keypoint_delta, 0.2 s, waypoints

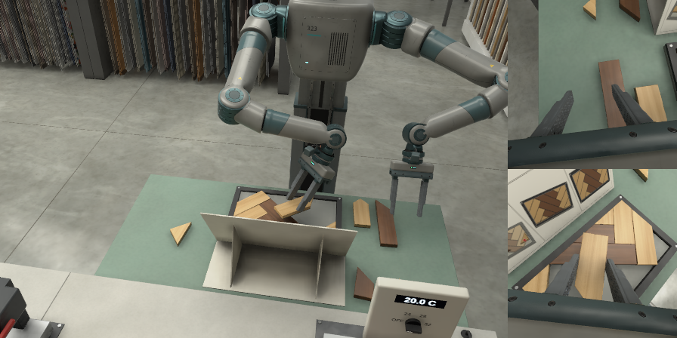R 143 1022 1148, -45 86 -24, -47 0 88, 54. L 506 1031 1113, -6 88 -46, -99 0 13, 76. Base. Camera 1953, 0 61 79, 100 0 0

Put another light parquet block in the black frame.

R561507489510499498504500481 L499500500501501499501500501 B500500500
